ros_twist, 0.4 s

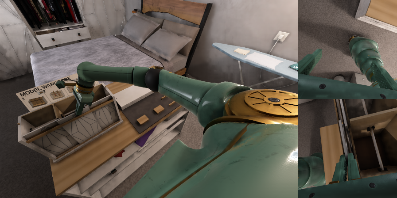R 574 -37 1038, 4 54 -84, 100 -7 0, 5. L 280 320 1132, 0 0 -100, 0 -100 0, 110. Base. Head -43 46. Camera 94 -55 1481, 51 -47 -72, -68 -73 0

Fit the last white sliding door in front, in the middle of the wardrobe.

right_twist: {linear: {x: 0.000, y: -0.001, z: -0.009}, angular: {x: 0.00, y: 0.00, z: 0.00}}
right_gripper: {position: 0.000}
left_twist: {linear: {x: 0.000, y: 0.000, z: 0.000}, angular: {x: 0.00, y: 0.00, z: 0.00}}
left_gripper: {position: 0.110}
cmd_vel: {linear: {x: 0.000, y: 0.000}, angular: {z: -0.002}}
head: {pan: 0.00, tilt: 0.00}
